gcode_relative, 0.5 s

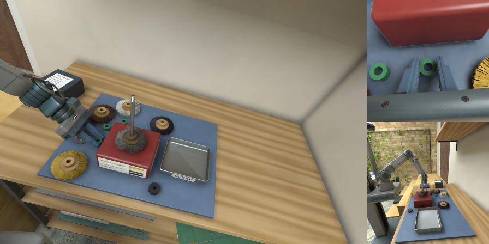R 473 -141 31, -13 -73 -67, -99 17 1, 25. Camera 52 -317 605, 70 -16 -70, -1 -98 22

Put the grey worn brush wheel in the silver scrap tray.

G91 G1 X-0.1 Y0.2 Z1.9 A-0.2 B0.0 C0.0 S43.9
